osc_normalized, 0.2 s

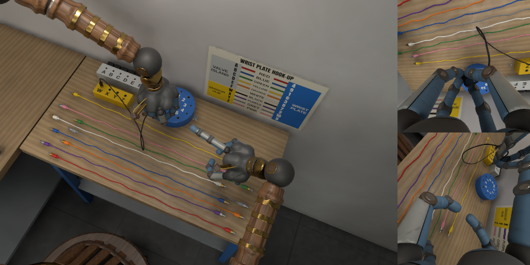R 645 -192 167, 3 73 -68, 100 1 5, 22, tips 0 -21 163, 143 0 161, 0 20 163, -144 0 159. L 655 35 188, 3 -12 -99, -73 68 -10, 8, tips 0 15 178, 13 0 180, 0 -12 179, -13 0 179. Base. Camera 214 -379 1243, 39 23 -89, 59 -81 5

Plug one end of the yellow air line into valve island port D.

[0.090, -0.059, -0.052, -0.219, -0.013, 0.043, 0.77, 0.000, 0.000, 0.000, 0.004, 0.000, -0.007, 0.000, 0.000, 0.000, 0.000, 0.000, 0.000, 0.095, 0.125, -0.019, 0.038, -0.003, 0.076, 1.00, 0.000, 0.000, 0.000, 0.000, 0.000, 0.000, 0.000, 0.000, 0.000, 0.000, 0.000, 0.000, 0.000, 0.000, 0.000]
